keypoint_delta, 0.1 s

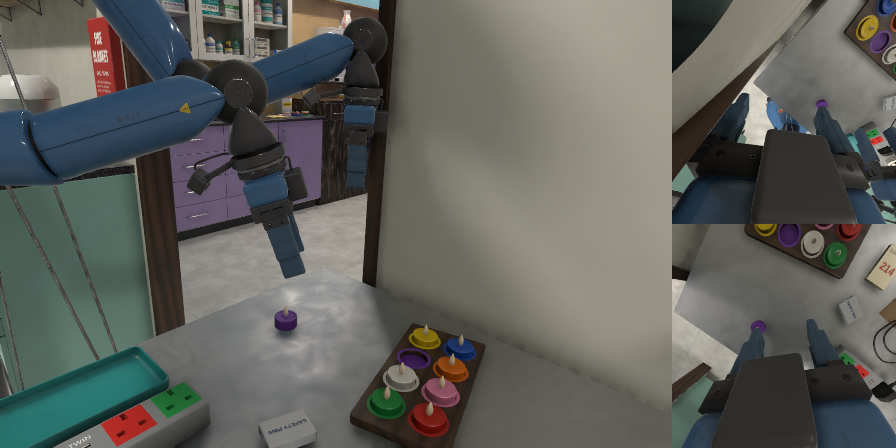R -51 235 547, 30 95 5, 9 2 -100, 62. L 45 167 770, 0 100 0, -12 0 -99, 94. Camera 1197, 1 32 95, 100 -4 0

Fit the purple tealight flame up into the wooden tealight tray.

R480525540511493506520493507 L500500500
